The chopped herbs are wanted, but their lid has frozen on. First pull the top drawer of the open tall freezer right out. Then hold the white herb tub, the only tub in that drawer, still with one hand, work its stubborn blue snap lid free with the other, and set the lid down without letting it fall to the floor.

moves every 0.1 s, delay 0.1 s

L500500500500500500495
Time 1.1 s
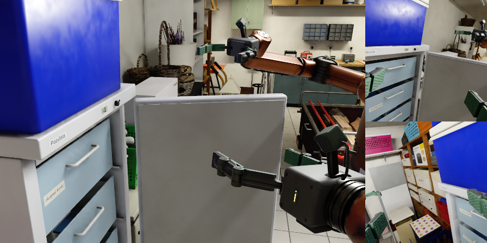C518 R525531511437507423423494563138e643558594 L530559381458507590590513541138e607626320

L494503506498500501500
L485508516495499502488
L472513529491498504500
L462518539488497506491
L457521545486497507500
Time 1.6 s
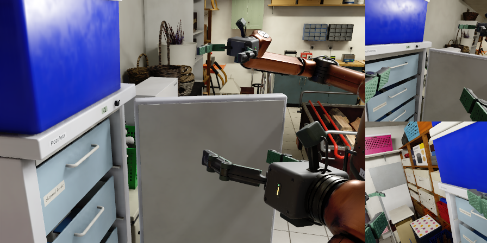C518 R525531511437507423423494563138e643558594 L523561387456512589589519541125e604625320

L455523547484497508488
L455523546484496508500e466487514
L454523546483496508488e464486517
L454523546484496508500
L454523547483497509488
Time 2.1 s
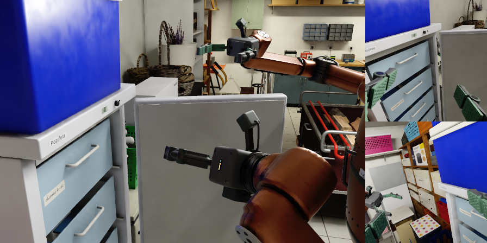C518 R525531511437507423423494563138e643558594 L502572409450528582584539538103e586618327

L454524547483497510500
L454523546483497510489
L454524546483496511500e467486529
L454523546483496511489e468487533
L455524547483496512500e469487536
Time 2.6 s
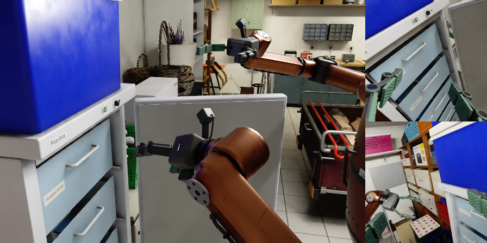C518 R525531511437507423423494563138e643558594 L484582427443538572576558530087e575612335

L455523547483496512488e471486537
L455523547483496513500e473487539
L454523546483495513488e474487542
L454523546483495514500e476488545
L454523547484495514489e479489548
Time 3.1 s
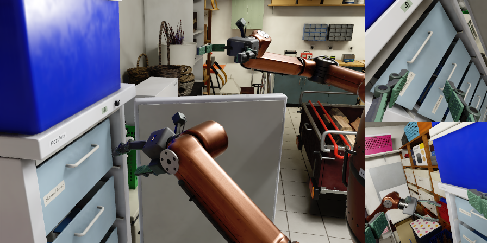C518 R525531511437507423423494563138e643558594 L464592447432544558563576516066e562607351

L456522546484495514500
L458521545485494514489
L461520542486494514500
L463519539487494514488
L465517535488495512500
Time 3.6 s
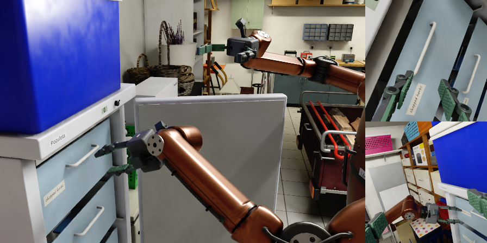C518 R525531511437507423423494563138e643558594 L443602467418540542544590500047e553600376

L467515532490496511489
L467510525493497508500e491474539
L468506517496498505493e491470533
L470501509e491468527
L474501506e493468524
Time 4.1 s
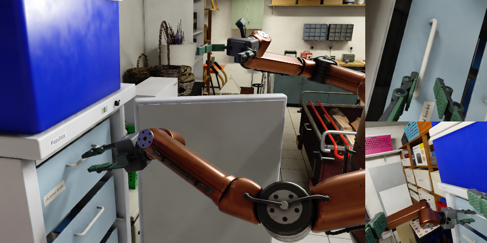C518 R525531511437507423423494563138e643558594 L430606477413534535534594492032e550592390

L481500502e495475517
L490499501
hold
L500500499500500500468
R501499499 L500499499
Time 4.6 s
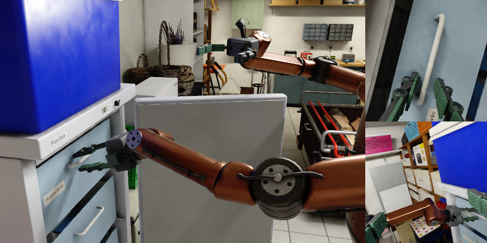C518 R525531511437507423423494563138e643558594 L424606478413534534534594492032e548583397

hold
L500499500
hold
hold
hold
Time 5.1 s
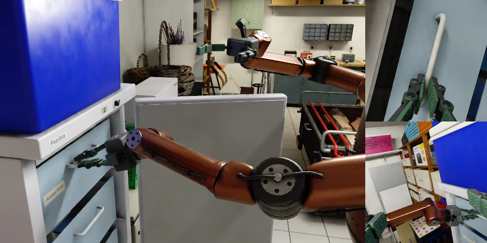C518 R525531511437507423423494563138e643558594 L424606478412534534534594492009e548583397

hold
hold
hold
R499504499502502496500 L513500497
R497509499505504492500 L526500495500500500500
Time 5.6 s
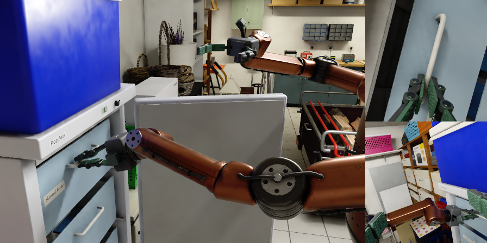C518 R525531511437507423423494563138e643558594 L424606478412534534534594493009e548583397

R494514497508506488500 L544500491
R493518494510507486500 L556500488e506529452
R488523493511509485500 L563499487e504515446
R483528492511510484500 L565499487e500497445
R478531489512511484500 L565499487e498482447
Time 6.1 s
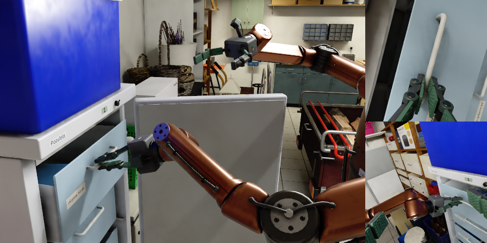C518 R521539509433528431428500570138e642545593 L443606474412534533533594493009e550593382

R474534485512511484500 L566499487e497472451
R470535482512512485500 L566500486e496464458
R467537479511513485500 L566500486e496459464
R464536477511513485500 L565500487e496454471
R462536474511513486500 L565500486e497454476
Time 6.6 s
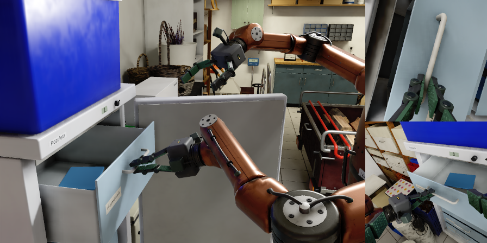C518 R508554502432553449441503581138e627533585 L470606469412533533533594494009e549583362

R461535472511513486500 L565500486e498455483
R462533471510513486500 L565500486e498456487
R466527473509512487500 L562500487e499462494
R472521476507510488500 L557500488e499468497
R483512484505506493500 L548500490e499475499
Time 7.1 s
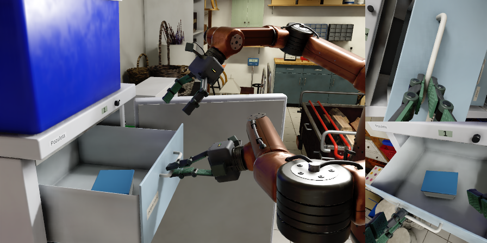C518 R491569491438573470457501590138e603523566 L496606463412533533533594494009e547565356

L538500492e499481500
L525500495
R502499499500500500500
hold
hold
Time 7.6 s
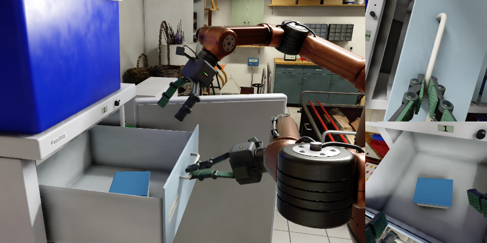C518 R488571488441577475461500592138e596521558 L507606461412533533533594493009e547558357

hold
R502498499
hold
hold
R503497498
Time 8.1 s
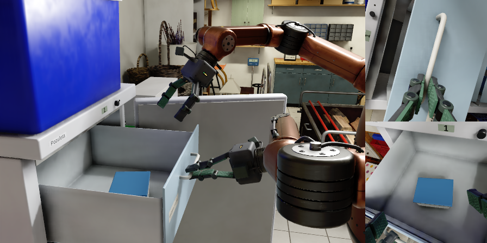C518 R488571488441577475461500592138e596521558 L507606461412534533533594493009e547558357

hold
hold
hold
hold
R494511497501496499490 L504500499500501499527
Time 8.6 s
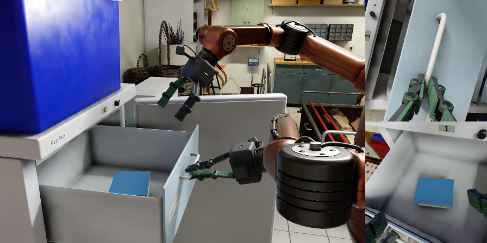C518 R488571488441577475461500592138e596521558 L507606461412534533533594493009e547558357

R486524495501493498474 L504500499500501499529
R476540493502488497500 L504500499
R468550491502486496462 L502499500500501500528
R464556492502486496500 L507500501
R464556491502486496463 L514500501500502500517e499493503
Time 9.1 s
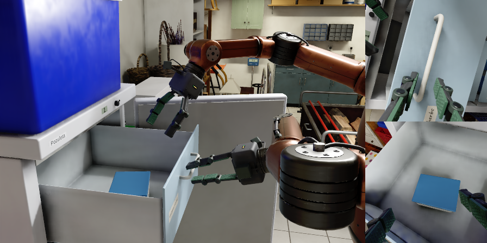C518 R480584485448580469448500585113e589531554 L509606460413534534534594493037e547558356

R466555491502487497500 L519499500500502500500e499489505
R467554490502488498471 L520498499500503500500e499488505
R470550492502491499500 L514500499
R475542493502493499500 L506500500500501500500
R484527496
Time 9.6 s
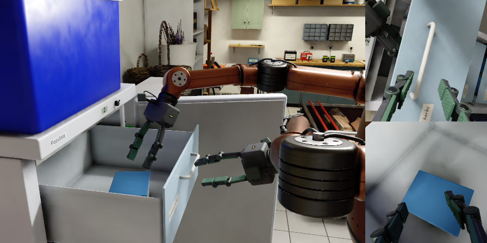C518 R464609481460583462433501574070e574554534 L516606460414534537534594492050e547554357

L501500500
hold
hold
R500499501500500501500
hold
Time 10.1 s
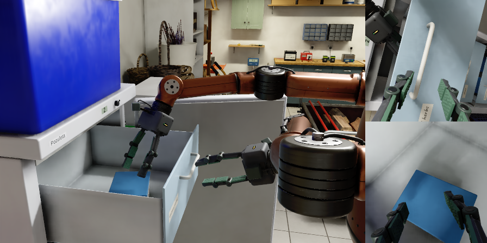C518 R463612481460584462432500573070e573557530 L516606460414534537534594492050e547554357

hold
hold
hold
hold
R499501501 L501499500
